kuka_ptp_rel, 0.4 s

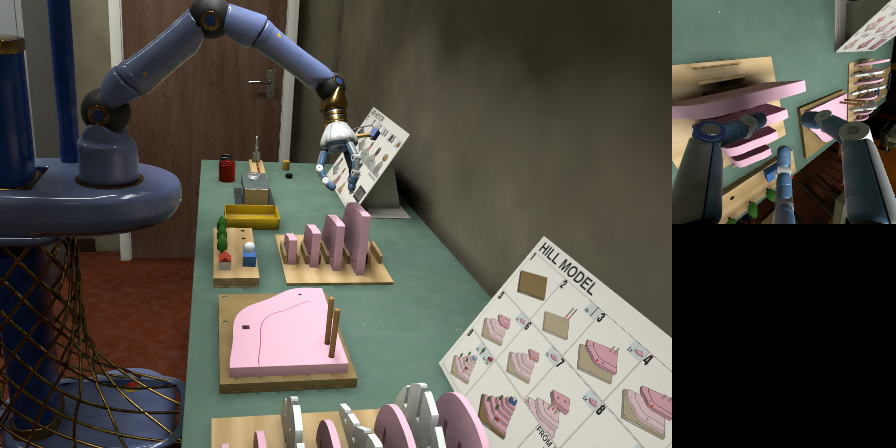R joints 11 40 13 83 -53 62 154, 617 -177 209, 10 -60 -80, -64 -65 41, 46, tips 0 -31 146, 27 15 146, -27 16 147. Torso joints 595. Base. Camera 294 -1454 617, 22 90 -36, 98 -20 9

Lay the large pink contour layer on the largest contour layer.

PTP_REL {A1 -8.77, A2 14.39, A3 -0.89, A4 -19.22, A5 -0.20, A6 13.46, A7 -7.53}
GRIP(45.9)
